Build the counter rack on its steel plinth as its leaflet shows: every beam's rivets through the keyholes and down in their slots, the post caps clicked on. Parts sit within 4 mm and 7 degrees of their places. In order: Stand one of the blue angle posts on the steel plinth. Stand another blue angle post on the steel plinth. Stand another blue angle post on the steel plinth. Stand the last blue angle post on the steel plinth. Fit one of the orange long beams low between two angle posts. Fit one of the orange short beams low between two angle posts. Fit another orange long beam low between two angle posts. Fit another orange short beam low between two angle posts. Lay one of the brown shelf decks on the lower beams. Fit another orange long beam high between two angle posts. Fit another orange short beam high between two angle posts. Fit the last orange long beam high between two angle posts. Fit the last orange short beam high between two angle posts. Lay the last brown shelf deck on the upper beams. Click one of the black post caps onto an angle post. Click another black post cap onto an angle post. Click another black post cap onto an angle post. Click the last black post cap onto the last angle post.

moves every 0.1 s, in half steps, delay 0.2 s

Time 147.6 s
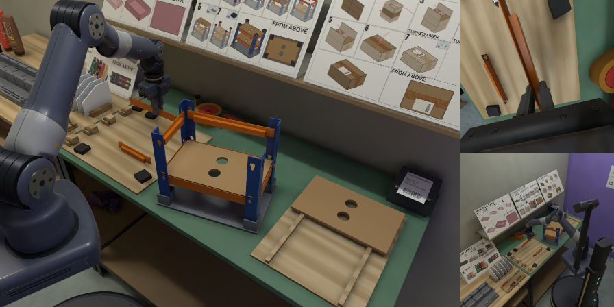C538 R445675528500600500555500583012e418572457

R542416449498492500500
R542416449498492500500
R544418448500492500500
R546420444500492500500
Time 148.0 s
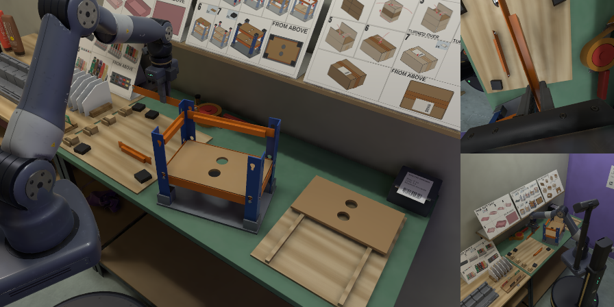C538 R454657517500600500549500587012e419563446

R546426440500492500500
R546432436500490500500
R542448437500492500500
R536464443500494500500
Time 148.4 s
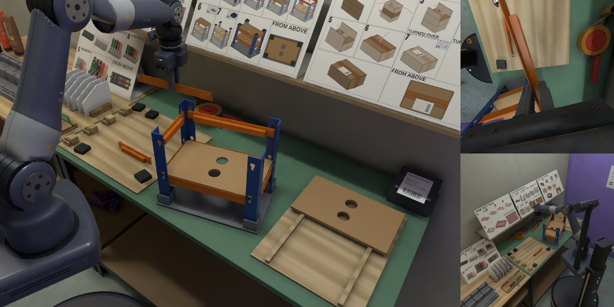C538 R464640505500600500543500590012e420557435

R526482457498496500500
R519492465498496498500
R522500455
R528502437500496500500
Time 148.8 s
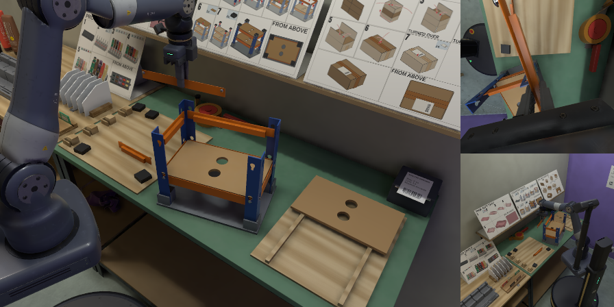C538 R472634494500600500539500592012e420554429

R535504417
R535506403500498500500
R534508399
R532510399500498500500
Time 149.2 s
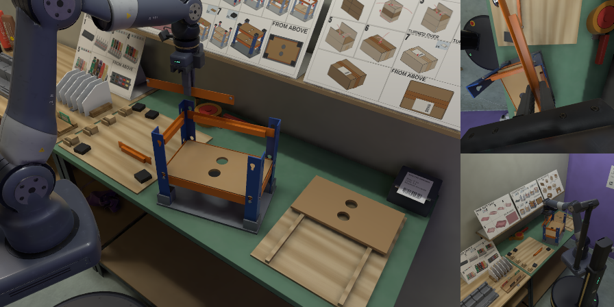C538 R478635479500600500537500593012e420551421

R532512397
R532510399
R529510405
R523510417
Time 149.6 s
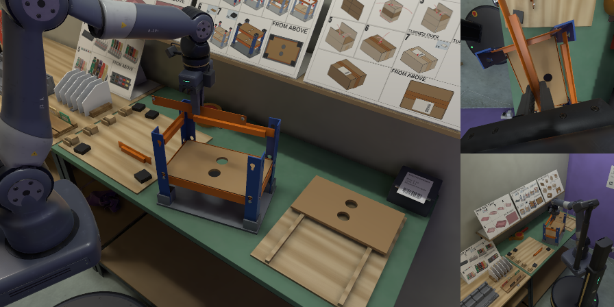C538 R485638457499600500536500593012e419549412

R516506439
R511502460
R505500480
hold
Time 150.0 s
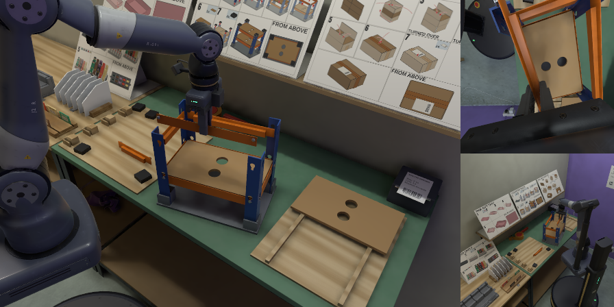C538 R490639441499600500536500593012e419548408

hold
hold
R500500500
R500502500
R500520500
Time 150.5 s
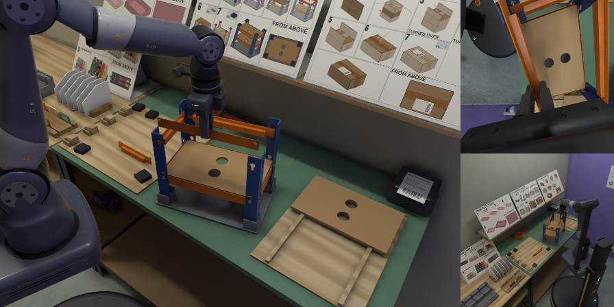C538 R490640440500600500536500593012e419548407

R500540502
R498550500
R498550496
R496542494
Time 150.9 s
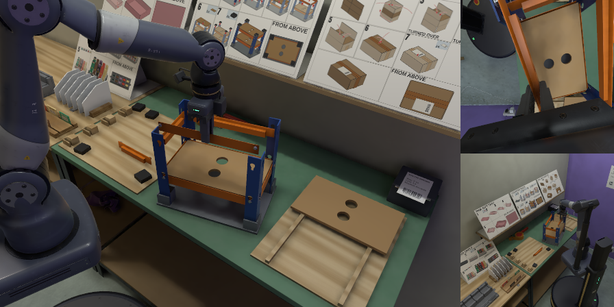C538 R490646440499600500536500593012e422549409

R496528492
R496514488
R496502488
R494498488
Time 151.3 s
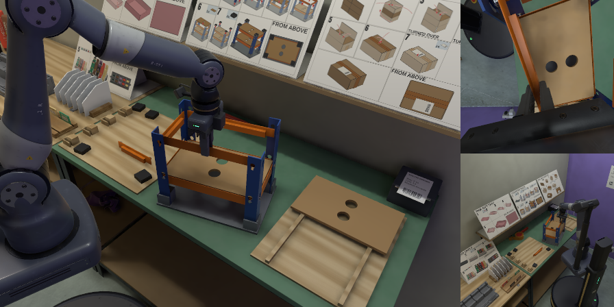C538 R490654439499600500536500593012e424550409

R494500488
R496508492
R498514498
R500518500
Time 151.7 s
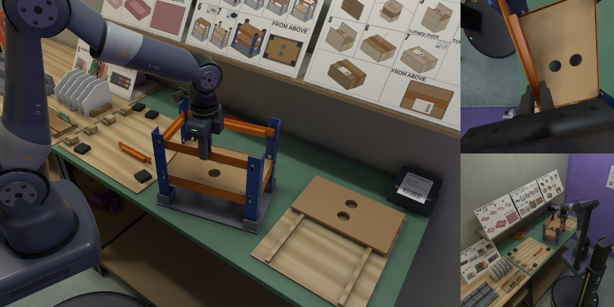C538 R489655437500600500536500593012e424550409

R500516500
R500508500
hold
hold
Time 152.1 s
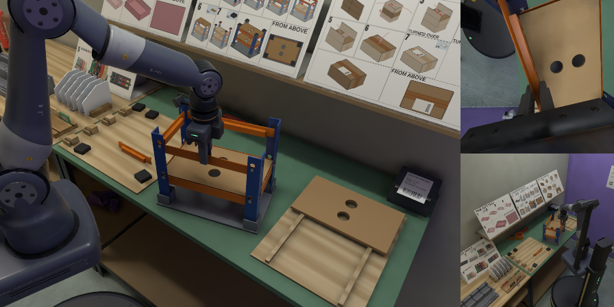C538 R489658437500600500536500593012e425550410

hold
R498502500500500500514
hold
R500500498
R500498498
